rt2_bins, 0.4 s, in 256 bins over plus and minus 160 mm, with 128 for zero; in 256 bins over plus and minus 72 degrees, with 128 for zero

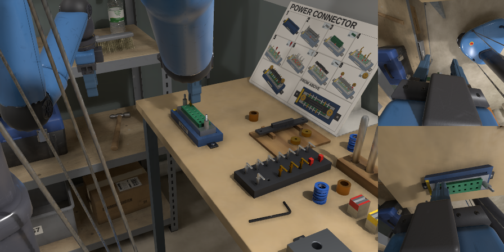R 517 163 70, 0 0 -100, -37 -93 0, 4. L 324 383 105, 9 6 -99, -56 -82 -10, 54. Base. Camera -201 -511 545, 62 60 -50, 69 -72 -2

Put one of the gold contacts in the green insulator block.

0 128 127 123 128 128 128 239 128 128 128 128 128 128 109 128 128 128
